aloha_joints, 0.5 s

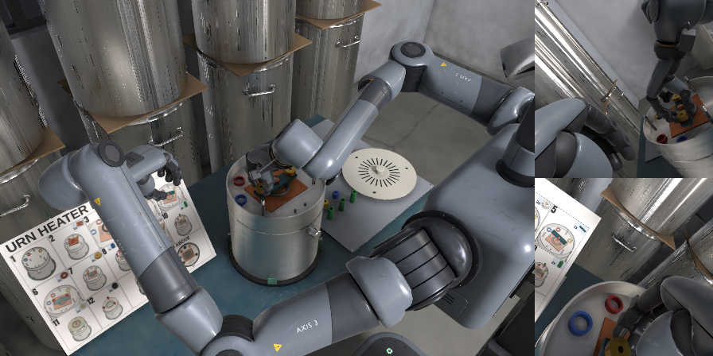R joints 95 19 -81 105 61 -97 116, 480 157 265, -1 0 -100, 98 -19 -1, 17, tips 15 29 123, 25 63 124, 6 61 123, -14 43 56. L joints 26 63 17 92 115 -99 -47, 522 366 374, 10 -33 -94, -26 90 -34, 20, tips 17 -29 123, 25 -65 125, 6 -65 124, -14 -66 121. Torso joints 620. Base. Camera -51 624 991, 52 -48 -70, -67 -74 0
[0.458, 1.099, 0.292, 1.606, 2.015, -1.732, -0.820, 0.21, 0.017, -0.029, 0.123, 0.025, -0.065, 0.125, 0.006, -0.065, 0.124, -0.014, -0.066, 0.121, 1.659, 0.337, -1.415, 1.831, 1.059, -1.689, 2.017, 0.18, 0.015, 0.029, 0.123, 0.025, 0.063, 0.124, 0.006, 0.061, 0.123, -0.014, 0.043, 0.056, 0.620, 0.000, 0.000, 0.000]

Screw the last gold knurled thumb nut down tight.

[0.461, 1.101, 0.293, 1.603, 2.017, -1.734, -0.819, 0.21, 0.017, -0.028, 0.124, 0.025, -0.065, 0.125, 0.006, -0.065, 0.124, -0.015, -0.065, 0.121, 1.694, 0.445, -1.468, 1.924, 1.023, -1.464, 1.791, 0.23, 0.015, 0.027, 0.123, 0.025, 0.067, 0.124, 0.006, 0.064, 0.124, -0.013, 0.043, 0.056, 0.619, 0.000, 0.000, 0.000]
